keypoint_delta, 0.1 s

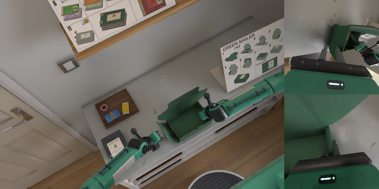R 185 1164 512, -26 85 46, 87 0 49, 9. L -50 1080 331, 48 77 42, 67 -63 39, 28. Base. Camera 1186, -12 87 48, 99 14 0

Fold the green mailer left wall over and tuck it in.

R501501499506500506490499497 L518492515488499520470508509 B500500500
